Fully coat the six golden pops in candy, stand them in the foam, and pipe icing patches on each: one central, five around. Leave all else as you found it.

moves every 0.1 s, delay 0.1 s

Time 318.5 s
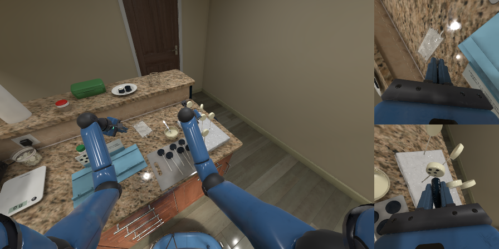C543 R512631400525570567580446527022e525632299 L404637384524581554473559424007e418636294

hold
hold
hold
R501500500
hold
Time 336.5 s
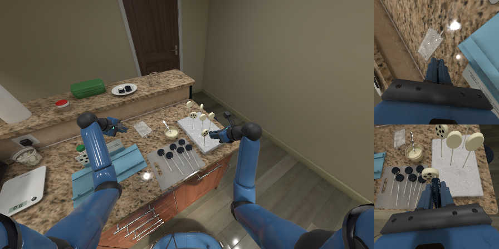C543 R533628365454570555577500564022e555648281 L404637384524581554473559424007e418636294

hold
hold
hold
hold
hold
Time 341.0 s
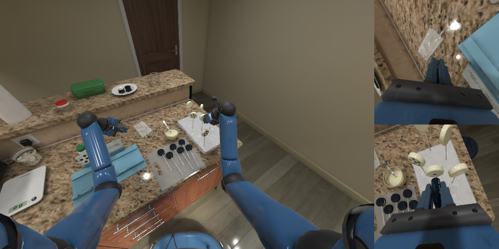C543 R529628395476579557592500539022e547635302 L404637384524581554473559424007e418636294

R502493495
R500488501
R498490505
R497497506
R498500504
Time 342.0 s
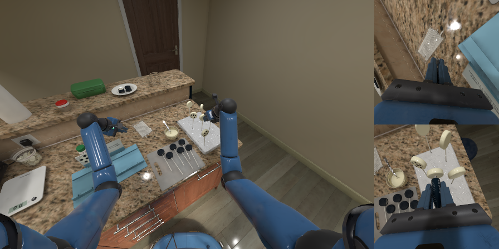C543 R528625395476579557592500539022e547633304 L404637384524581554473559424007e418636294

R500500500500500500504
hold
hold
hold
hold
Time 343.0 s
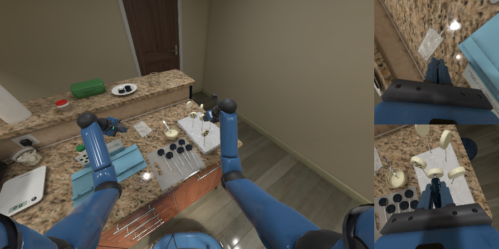C543 R529625395476579557592500539022e547633304 L404637384524581554473559424007e418636293

hold
hold
hold
R502499496
R503500492
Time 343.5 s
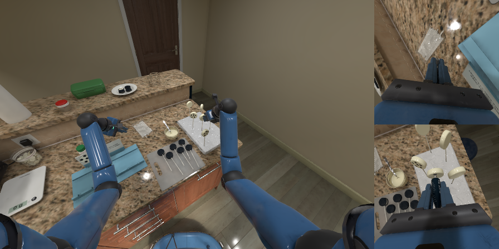C543 R529625395476579557592500539022e547633303 L404637384524581554473559424007e418636293

R496504492
R489508495
R490506500
R495502505
R498500504
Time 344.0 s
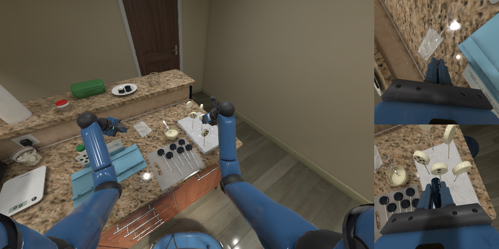C543 R526627393476579557592500539022e545635301 L404637384524581554473559424007e418636294

hold
hold
hold
R500499500500500500504
hold
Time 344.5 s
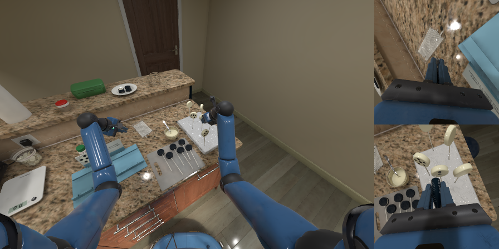C543 R525627394476579557592500539022e545635302 L404637384524581554473559424007e418636294

hold
hold
hold
hold
R500500499500500500508
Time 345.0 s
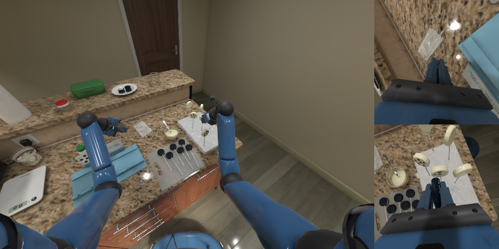C543 R525627394476579556592500539022e545634302 L404637384524581554473559424007e418636294

hold
hold
R500499500
hold
hold
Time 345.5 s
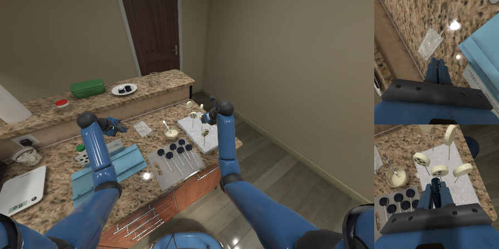C543 R525627394476579556592500539022e545634302 L404637384524581554473559424007e418636294

hold
hold
R502499495
R504500492
R504507496
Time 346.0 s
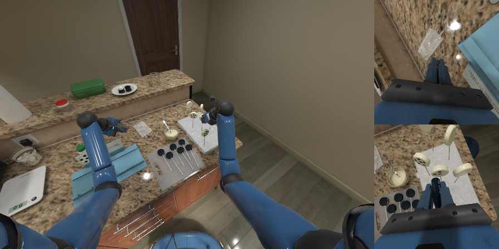C543 R526627393476579556592500539022e545635301 L404637384524581554473559424007e418636293

R504514501
R502510505
R499504506
R498500504
hold
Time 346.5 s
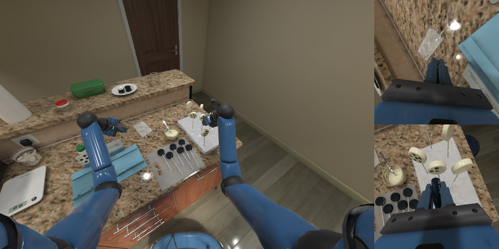C543 R527631394476579556592500539022e546636300 L404637384524581554473559424007e418636293

hold
hold
R500500500500500501505
R500500500
R500500500500500500500
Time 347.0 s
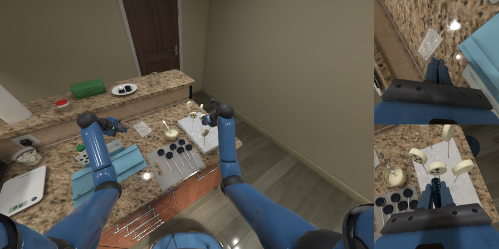C543 R526631394476579556592500539022e546636300 L404637384524581554473559424007e418636294

hold
hold
hold
hold
R501499500500500500508
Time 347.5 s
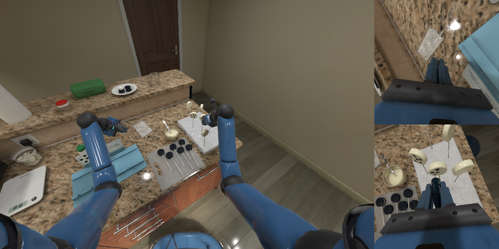C543 R526631394476579556592500539022e546636300 L404637384524581554473559424007e418636294

hold
hold
hold
hold
hold
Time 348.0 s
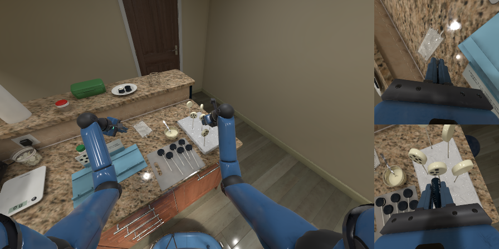C543 R527631394476579556592500539022e546636300 L404637384524581554473559424007e418636294

hold
hold
hold
R502499495
R504499492
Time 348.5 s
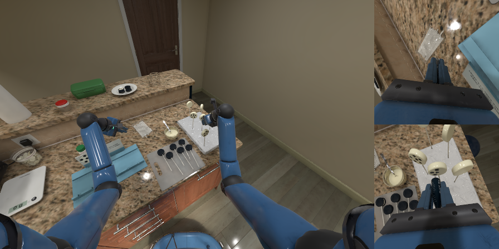C543 R527631394476579556592500539022e546636300 L404637384524581554473559424007e418636294

R509500498
R513500505
R508500508
R501500508
hold
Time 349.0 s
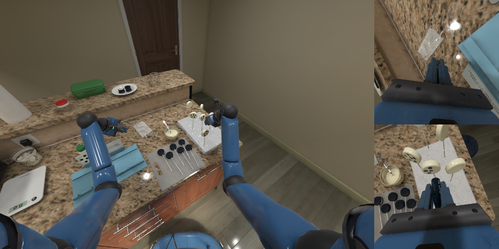C543 R531631394475579556592500539022e548636300 L404637384524581554473559424007e418636294

R499499501
hold
hold
R500500500500500500505
R500500500
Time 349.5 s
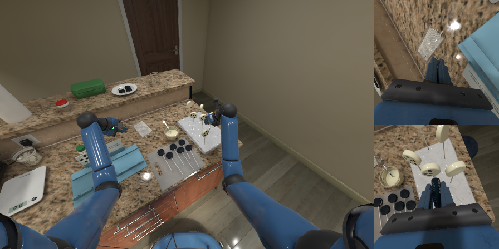C543 R531631396476579556592500539022e548635301 L404637384524581554473559424007e418636294

hold
hold
hold
hold
hold
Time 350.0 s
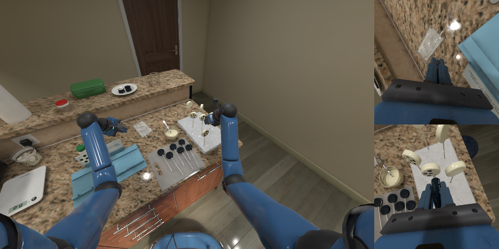C543 R531631396476579556592500539022e548635301 L404637384524581554473559424007e418636294

R500499500500500500508
hold
R500500499
hold
hold
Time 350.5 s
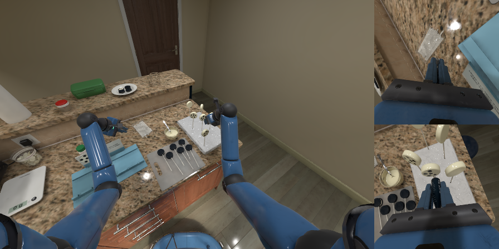C543 R530631396476579556592500539022e548636301 L404637384524581554473559424007e418636293

hold
hold
hold
R502499496
R504497492
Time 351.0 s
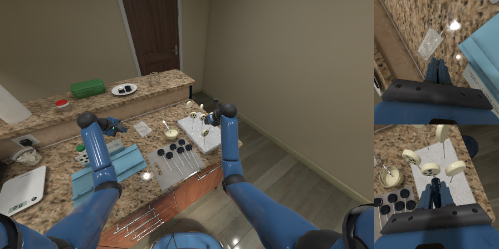C543 R531631395476579556592500539022e548636300 L404637384524581554473559424007e418636293

R505491496
R504487503
R501490506
R498497506
R498499504
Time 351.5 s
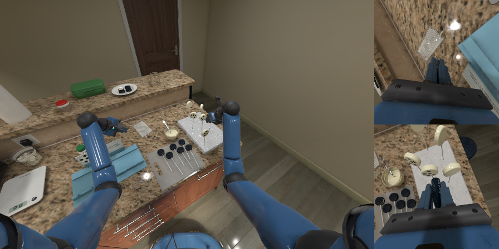C543 R532627396476579556592500539022e549634303 L404637384524581554473559424007e418636294

R499499501
hold
hold
R500500500
hold
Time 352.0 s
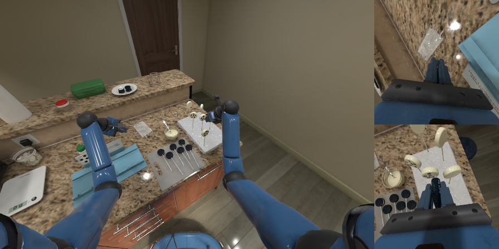C543 R532627396476579556592500539022e548633303 L404637384524581554473559424007e418636294

R500500500500500500505
hold
hold
hold
hold
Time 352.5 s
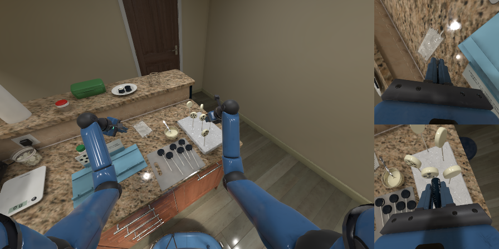C543 R532627396476579556592500539022e549633303 L404637384524581554473559424007e418636294

hold
R500499500500500500508
hold
hold
R500500499
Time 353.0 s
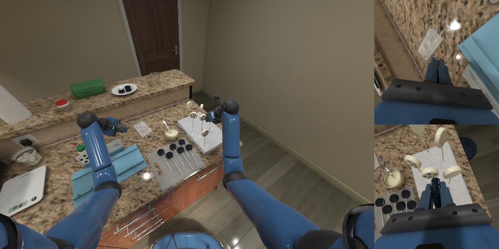C543 R532627396476579556592500539022e549633303 L404637384524581554473559424007e418636294

hold
hold
hold
hold
R510498492502497500500
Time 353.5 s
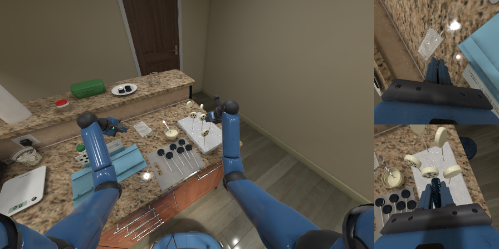C543 R532627396476579556592500539022e548634303 L404637384524581554473559424007e418636294

R522496487504493499500
R534495493504487499500
R539497503502483499500
R527504511498486500500
R510510513495491501500
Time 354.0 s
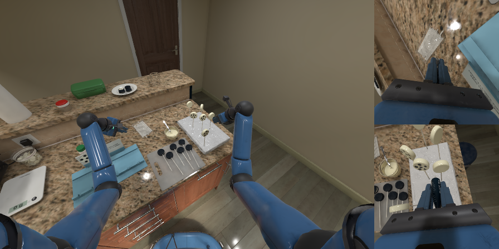C543 R545626394467577555583497555022e558634303 L404637384524581554473559424007e418636294

R500507508
R498501502499499500500
R499499499
hold
hold
